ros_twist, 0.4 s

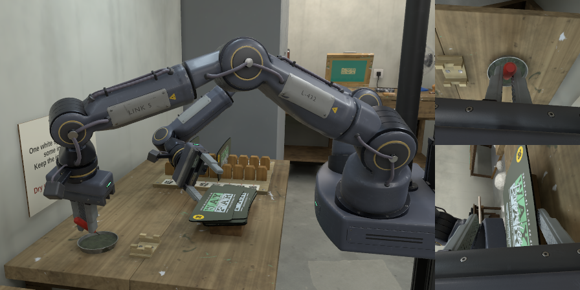R 437 153 78, -69 65 -31, 41 -1 -91, 84. L 627 400 73, 10 -26 -96, 99 -1 10, 12. Base. Camera 226 1068 415, 20 -95 -24, -98 -20 -1

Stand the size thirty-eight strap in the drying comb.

right_twist: {linear: {x: 0.000, y: 0.001, z: -0.001}, angular: {x: 0.00, y: 0.01, z: 0.00}}
right_gripper: {position: 0.031}
left_twist: {linear: {x: 0.000, y: 0.000, z: 0.000}, angular: {x: 0.00, y: 0.00, z: 0.00}}
left_gripper: {position: 0.000}
cmd_vel: {linear: {x: 0.000, y: 0.000}, angular: {z: 0.000}}
